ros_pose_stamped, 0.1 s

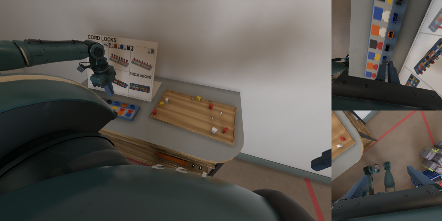R 343 -176 1032, 0 0 -100, 0 -100 0, 110. L 299 576 861, 0 -1 -100, 91 41 0, 8. Base. Head 40 48. Camera 90 50 1281, 52 43 -74, 64 -77 0
right_pose: {position: {x: 0.3431, y: -0.1764, z: 1.0319}, orientation: {x: -1.000, y: 0.000, z: 0.000, w: 0.000}}
right_gripper: {position: 0.1100}
left_pose: {position: {x: 0.2994, y: 0.5757, z: 0.8614}, orientation: {x: 0.544, y: 0.839, z: -0.004, w: 0.003}}
left_gripper: {position: 0.0075}
base: {forward: 0.0000, left: 0.0000, turn_left: 0.000}
head: {pan: 0.690, tilt: 0.837}

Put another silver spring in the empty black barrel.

right_pose: {position: {x: 0.3433, y: -0.1764, z: 1.0318}, orientation: {x: -1.000, y: 0.000, z: 0.000, w: 0.000}}
left_pose: {position: {x: 0.2863, y: 0.5947, z: 0.8534}, orientation: {x: 0.544, y: 0.839, z: -0.004, w: 0.002}}
left_gripper: {position: 0.0000}
